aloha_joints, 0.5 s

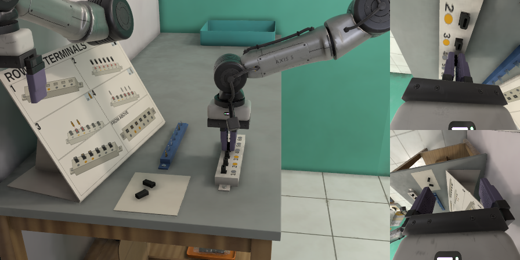R joints 22 -10 12 96 -15 -115 -14, 507 -246 265, 0 0 -100, 0 -100 0, 94. L joints 20 30 -89 101 21 -72 82, 212 100 42, 1 0 -100, -1 -100 0, 8. Torso joints 581. Camera 1155 193 519, -89 -16 -42, -17 99 -2
[0.349, 0.531, -1.546, 1.765, 0.375, -1.261, 1.424, 0.08, 0.382, -0.167, 0.209, 1.675, -0.255, -2.010, -0.247, 1.00, 0.581]

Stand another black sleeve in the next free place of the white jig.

[0.347, 0.524, -1.545, 1.746, 0.379, -1.252, 1.417, 0.00, 0.382, -0.168, 0.210, 1.675, -0.255, -2.011, -0.247, 1.00, 0.581]
